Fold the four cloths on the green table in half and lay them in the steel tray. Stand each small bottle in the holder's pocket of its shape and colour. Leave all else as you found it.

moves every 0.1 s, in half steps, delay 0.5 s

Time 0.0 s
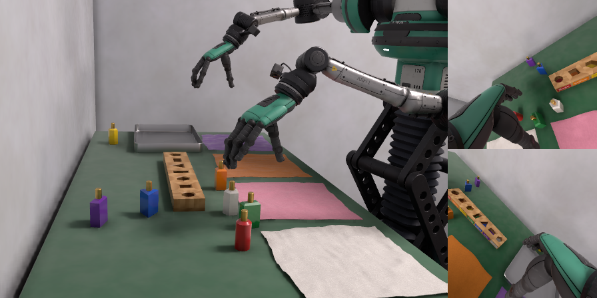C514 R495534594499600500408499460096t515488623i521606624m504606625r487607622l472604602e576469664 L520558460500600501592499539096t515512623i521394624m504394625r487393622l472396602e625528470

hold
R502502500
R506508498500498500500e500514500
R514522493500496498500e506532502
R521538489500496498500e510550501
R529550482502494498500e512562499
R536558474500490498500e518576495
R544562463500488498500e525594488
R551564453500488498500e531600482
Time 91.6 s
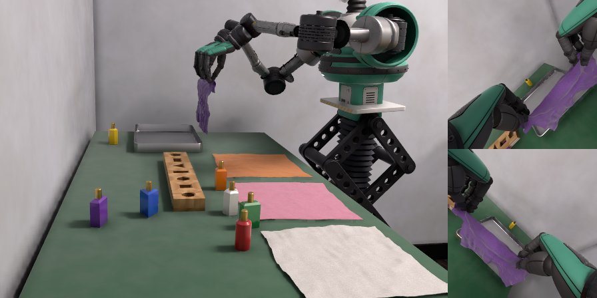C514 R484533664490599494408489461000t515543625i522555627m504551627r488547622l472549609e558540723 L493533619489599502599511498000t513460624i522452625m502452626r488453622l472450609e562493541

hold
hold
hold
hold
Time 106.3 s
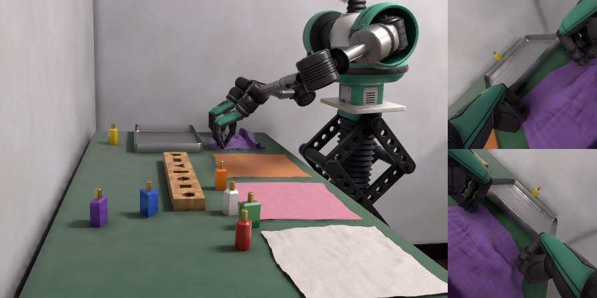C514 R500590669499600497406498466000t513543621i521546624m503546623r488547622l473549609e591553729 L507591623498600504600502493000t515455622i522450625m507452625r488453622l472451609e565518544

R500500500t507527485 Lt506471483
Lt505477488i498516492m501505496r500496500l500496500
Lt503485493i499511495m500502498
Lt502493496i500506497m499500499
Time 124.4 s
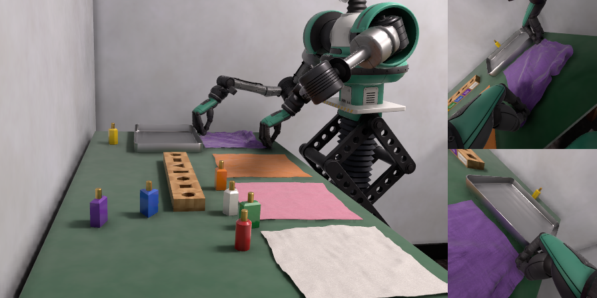C514 R485590672504600497410502457000t515544623i521550625m507548624r487547621l472549609e577550726 L548590631502600504600498505000t514454622i522452625m508450625r487453622l472451609e569526546

R498494501 L504498501
R501486502 L504486501
R506472500 L498472499
R513466502 L493462496
R521466502 L490462495e493478491
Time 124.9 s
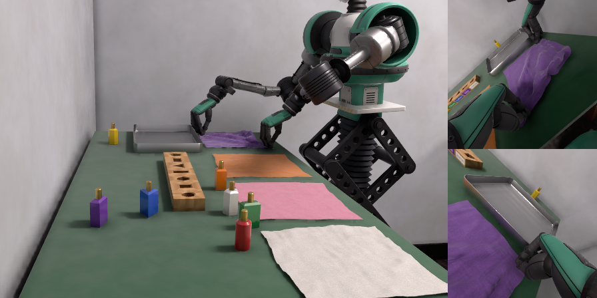C514 R483590672504600497410502457000t515544623i521550625m507547624r487547621l472549609e576550726 L549591631502600504600498505000t514454622i522452625m507450625r487453622l472451609e569526546

R530472502i498480489m497493495r500504500l500503500 L486466494e493476491
R536480502t503525486i499484492m497495497l500504500 L479474491t505473484i497516491m497509494r500496500l500496500e497480488
R541482505t502516491i499489495m497497498 L474476491t503481489i498511494m497506496e497482488
R543484504t502506496i501493497m499500500 L474478489t502489494i499507497m497504498
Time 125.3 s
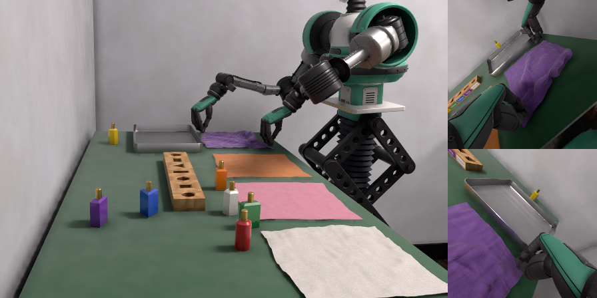C514 R484586672504600497410502457000t515544623i521550626m507548625r487547621l472549609e576550726 L549587631503600504600497505000t514454622i522452625m508450626r487453622l472451609e569525546

R543484504t501498499i503497499m500502501 L474478489t501499499i499501500m499501500
R545484504t500495500i501500500m500503501 L473478487t500506501i499497501m499499500
R543486504m500502501 L473480487m500499500
R534488503 L479484491
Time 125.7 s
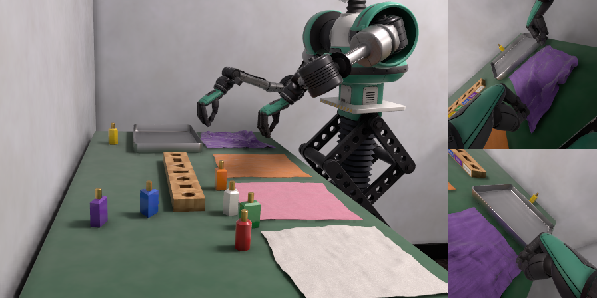C514 R491581673504600497410502457000t513546622i518552626m504549625r487550621l472552609e579549730 L545580629503600504600497505000t513453621i522452625m505450625r487451622l473450609e568521544

R525492501t501506499i499496499m501498500 L486488494
R513496501t503521492i498488495m501494497 L493492496
R504498501t505532483i498481490m501490494 Lm500501500
Rt504524488i498485493m501492496
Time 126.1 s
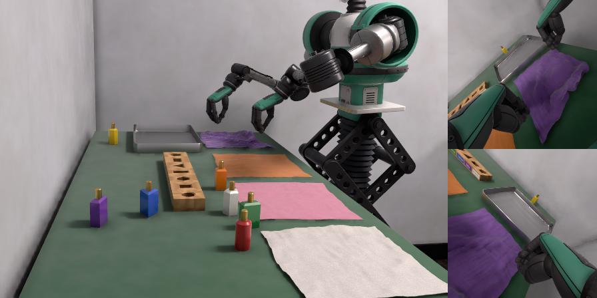C514 R500577674503600497410502457000t513542621i522551626m503551625r487551621l472553609e586548734 L540575627503600504600497505000t513456621i522451625m503449625r487449622l472447609e568517541

R500500500t504513493i500491496m502495497 Lt501500500
Rt504508496i502493498m502497498l500501500 L500502500t501501500i501495502l500499500
R502502499t503498499i503501501m500503500r500507501l499507501 L496504501t501507501i502489503m500494501r500493501l499493501
R506504500t500478503i502518503m499519502r500515501l499517501 L490504503500502500500t501520502i502477504m499480502r500482501l498484502
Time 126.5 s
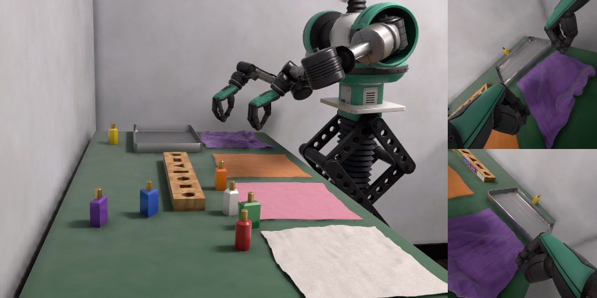C514 R505576674504600497410502457000t513546621i522550625m503550625r487551621l472553609e590547737 L537573625503600504600497505000t512458622i522453624m503449626r487449622l472447609e568516540

R508504500t500465503i503529502m500526501r500526501l500524500 L485506504501504502500t501527502i501474502m500471502r500478500l500475500
R511506501501502502500i501526501m500523500r500519500l501521499 L480510504501504502500i500476501m501479500r500478499l500482500
R511506501t500483501i499517499m501514499 L480512504500504500500t501512500i499485498m502489498r500487499l501490499
R512508499501502502500t501494500i498508498r500506499l501506499 L481510506500506500500t501504500i498492498l501494499
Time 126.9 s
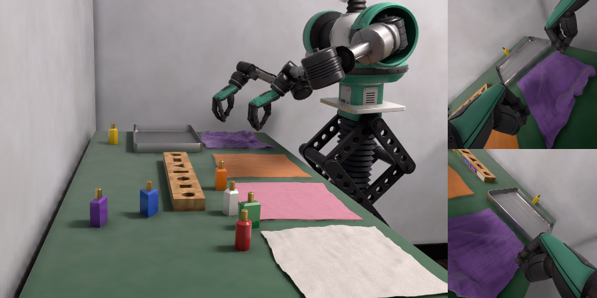C514 R505576674504600497410502457000t513547620i523550625m503551625r487551621l472553610e590547737 L537573625503600504600497505000t512459622i522452625m503449626r487449622l472447609e568516540

R512508499t501499500i498502498 L480510504t501501500i498497498e495494505
R513508501498502501500t501500500m501500499 L480510504501504502500
R513506501498502501500t501501501i499499499m501499500 L479510506501504502500i500500499
R512508499501502502500 L479510506501504502500t501499500i500501499
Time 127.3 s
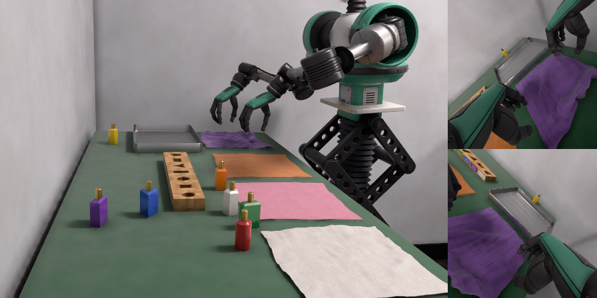C514 R507577674503600497410502457047t513515623i524577628m502576626r487576622l472578610e592547737 L533575626502600504600498502047t513485624i523424628m503422627r487424622l471423610e568516540

R510508499501502502500 L478510504500504500500t501499501
R513508501i499499500 L480510504498506501500
R513508501498502501500 L480510504
R510508499501502502500t500501500 L480510504501504502500
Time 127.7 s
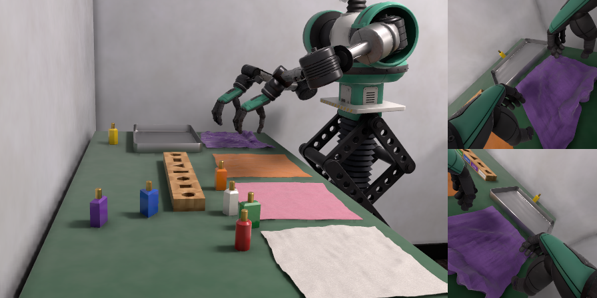C514 R509579674502600497409501459053t514513623i522581626m504580625r487580622l472582609e595546738 L529578627502600504600498499052t514487624i521420626m504420626r487420622l472418609e567515541

R508508500501502502500 L485512504501504502500
R508508500 L487512504501504502500
R506512500 L490512503
R504512499 L496514499
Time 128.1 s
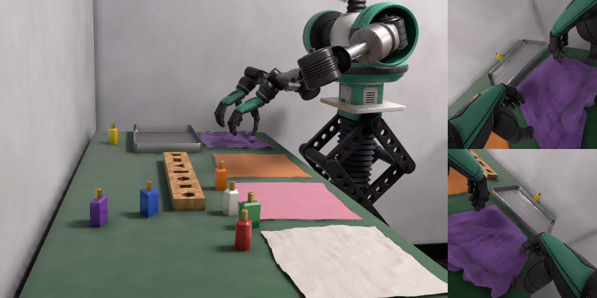C514 R512580674501600497408500460051t515514624i521580626m504579626r487580622l472582609e598547738 L524580628502600503600498495051t515486625i521421625m504420626r487420622l472418609e566516543

R502514499 L500516500
R500514500 L500514500
R500514500 L500514500
R500514500 L500516500
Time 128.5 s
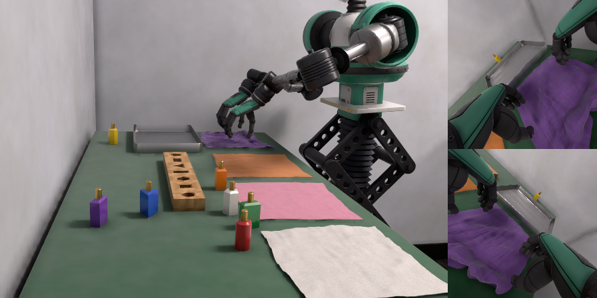C514 R513582674500600497408499461050t515514624i521579626m504579626r487580622l472582609e601547738 L521583629501600504600499493051t515486625i521421625m504420626r487420622l472418609e566517544

R500514500 L500516500
R500514500 L500514500e497500503
R500514500 L500514500
R500514500 L500514500
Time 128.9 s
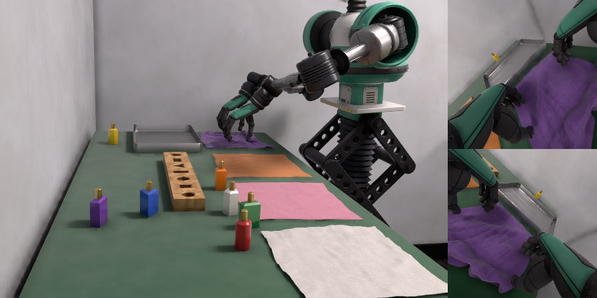C514 R514585674500600496408499461050t515514624i521579626m504579626r487580622l472582609e602547738 L520586629501600504600500493051t515486625i521421625m504420626r487420622l472418609e566518544

R500510500 L500512500
R502508499 L500508500
hold
Lm500500499
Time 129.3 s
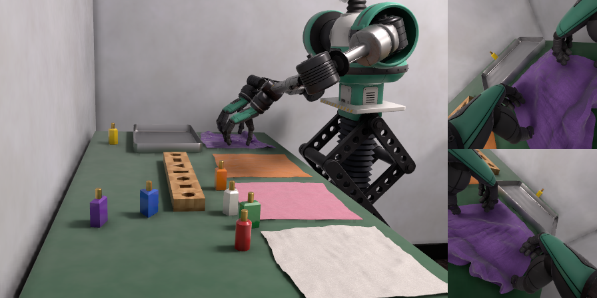C514 R514589674500600497408499461050t515514624i521579626m504579626r487580622l472582609e603548737 L520589629501600504600500493051t515486625i521421625m504420626r487420622l472418609e566519545

hold
Rt501499501 Lm500501500
Lt501500499
Rt501502501i500497500m500497500r500497500l500497500 Lt501497499i500503500m500502500r500503500l500503500
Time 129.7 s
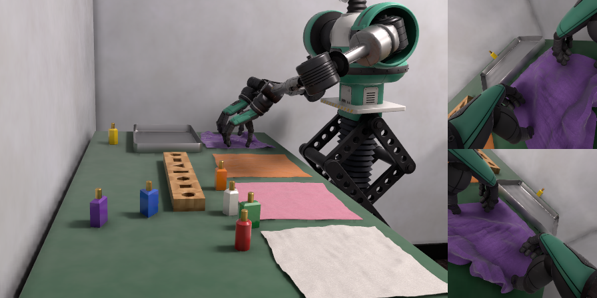C514 R514590674500600497408498461050t514515624i521579626m504580625r487580622l472582609e603548737 L520591629501600504600500493051t515486625i521421625m504420626r487420622l472418609e566520545

Rt501505500i500495500m500495500r500495500l500495500 Lt501495500i500505500m500505500r500505500l500505500
Ri500494500m500495500r500495500l500495500 Lr500505500
Rt501506500i500494500m500495500r500495500l500495500 Li500504500r500506500l500505500
Ri500493500m500494500r500495500l500495500 Lt501495500i500504500m500505500r500506500l500505500
Ri500493500r500495500l500495500 Lt501495500i500504500m500505500r500506500l500505500
Rt501507500i500493500m500494500r500495500l500495500 Li500504500m500505500r500506500l500505500
R498508501i500493500m500494500r500495500l500495500 Lt501494500i500504500m500505500r500506500l500505500
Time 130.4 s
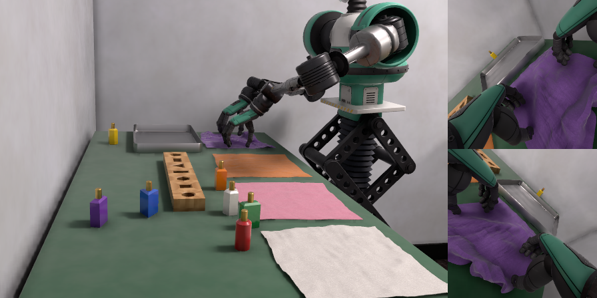C514 R514590674500600497408499461047t514515625i521577626m504578626r487578622l472579609e603548737 L520591629501600504600500493049t514486624i521423625m504422625r487423622l472421609e566520545

Rt501503499i500493499m500494499r500495500l500495500 Li500504500m500505500r500506500l500505500
Ri500493499m500494499r500495500l500495500 Lt501493500i500504500m500505500r500506500l500505500
Ri500494500m500495500r500495500l500495500 Lt501498500i500504500m500505500r500506500l500505500
Ri500495500m500496500r500495500l500495500 Li500504500m500505500r500506500l500505500
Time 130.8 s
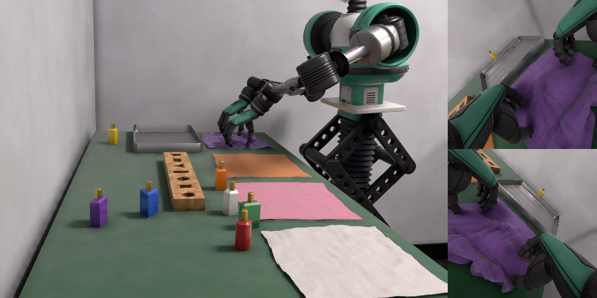C514 R514590674500600497408499461039t514516625i521568626m504572626r487571622l472573609e603548737 L521591629501600504600499493042t514485624i521429625m504427625r487430622l472427609e566520545

Ri500495500m500496500r500495500l500495500 Li500504500m500505500r500506500l500505500
Ri500494500m500495500r500495500l500495500 Li500504500m500505500r500506500l500505500
Ri500494499r500494500l501495500 Li500504500m500505500r500506500l500506500
Ri500493498m500495500r500494500l501495500 Li500504500m500505500r500506500l500506500
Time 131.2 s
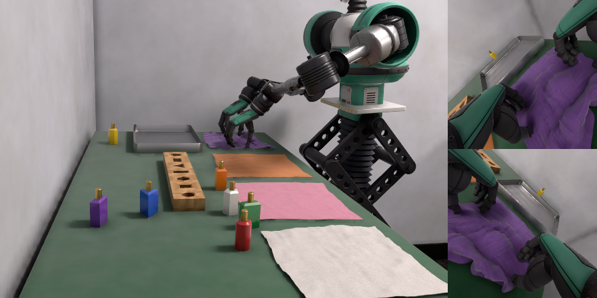C514 R514590674500600497408499461031t514516625i521560625m504565625r487565622l472567609e603548737 L521591629501600504600499493036t514484625i521433625m504433625r487438622l472433609e566520545

Ri500497499m500495500r500494500l500495500 Li500505500m500505500r501506499l501506500
Rr500494500l500495500 Li500505500m500505500l501506500
Rm500495500r500494500l500495500 Li500505500m500505500l500506500
Ri500501500m500495500l500495500 Li500505500m500505500r500501500
